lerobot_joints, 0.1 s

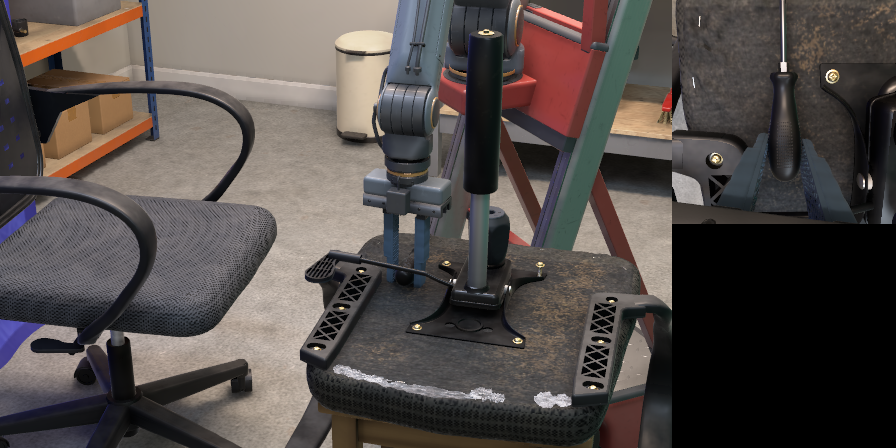R joints -49 34 111 0 34 7, 456 412 642, 1 1 -100, -67 74 0, 35. Torso joints 435. Camera 1140 1846 1443, -34 -85 -41, -93 38 -2
{"j1.pos": -49.1, "j2.pos": 34.4, "j3.pos": 111.2, "j4.pos": -0.1, "j5.pos": 33.7, "j6.pos": 7.2, "grip.pos": 27, "t1.pos": 435.3}

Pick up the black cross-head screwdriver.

{"j1.pos": -49.1, "j2.pos": 33.6, "j3.pos": 111.1, "j4.pos": -0.1, "j5.pos": 34.6, "j6.pos": 7.0, "grip.pos": 23, "t1.pos": 435.3}
